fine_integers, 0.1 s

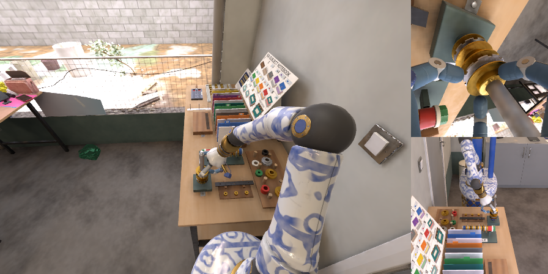R 479 128 106, 4 50 -86, 7 86 50, 43, tips 0 -28 131, 28 16 132, -24 15 131. Base. Camera 22 147 735, 74 -4 -68, -5 -100 0
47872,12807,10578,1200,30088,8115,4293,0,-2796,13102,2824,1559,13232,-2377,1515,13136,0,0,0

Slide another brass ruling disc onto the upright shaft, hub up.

47428,11836,11056,1270,30054,8098,3242,0,-2793,13102,1336,966,12626,-2383,1515,13130,8,-3,-2
